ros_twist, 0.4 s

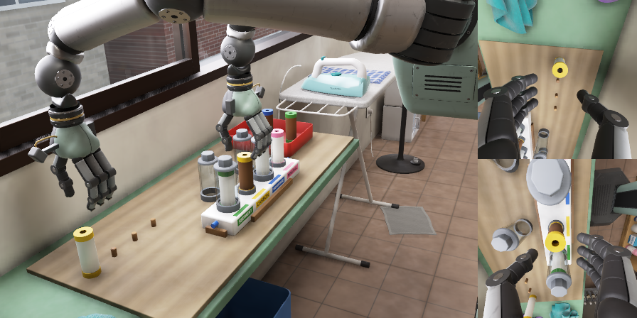R 487 53 996, 0 1 -100, -100 1 0, 64, tips 0 -41 145, 23 40 147, 0 41 147, -23 39 146. L 646 412 1011, -1 0 -100, 100 0 -1, 65, tips 0 42 145, 23 -40 147, 0 -41 147, -23 -40 146. Base. Camera -44 979 1424, 47 -79 -39, -87 -49 -6

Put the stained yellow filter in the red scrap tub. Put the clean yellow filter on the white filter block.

right_twist: {linear: {x: 0.000, y: 0.001, z: -0.001}, angular: {x: 0.00, y: 0.00, z: 0.00}}
right_gripper: {position: 0.064}
right_thumb: {thumb_x: 0.000, thumb_y: 0.000, thumb_z: 0.000}
right_index: {index_x: 0.000, index_y: 0.000, index_z: 0.000}
right_middle: {middle_x: 0.000, middle_y: 0.000, middle_z: 0.000}
right_ring: {ring_x: 0.000, ring_y: 0.000, ring_z: 0.000}
left_twist: {linear: {x: 0.006, y: 0.018, z: -0.114}, angular: {x: 0.00, y: 0.00, z: 0.00}}
left_gripper: {position: 0.064}
left_thumb: {thumb_x: 0.000, thumb_y: 0.000, thumb_z: 0.000}
left_index: {index_x: 0.000, index_y: 0.000, index_z: 0.000}
left_middle: {middle_x: 0.000, middle_y: 0.000, middle_z: 0.000}
left_ring: {ring_x: 0.000, ring_y: 0.000, ring_z: 0.000}
cmd_vel: {linear: {x: 0.000, y: 0.000}, angular: {z: 0.000}}
